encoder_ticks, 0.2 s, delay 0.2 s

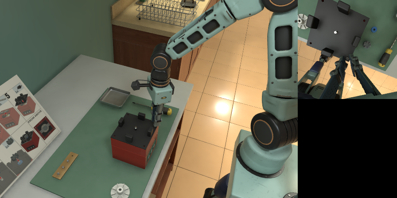R joints 47 19 44 124 -19 43 151, 405 -53 165, 0 0 -100, 62 -78 0, 16. Torso joints 430. Base. Camera 223 575 855, 24 -70 -67, -93 -36 5
2586,2264,2551,3463,1833,2542,3762,16,430,0,0,2048

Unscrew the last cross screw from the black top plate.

2583,2267,2547,3465,1829,2537,3764,16,430,0,0,2048
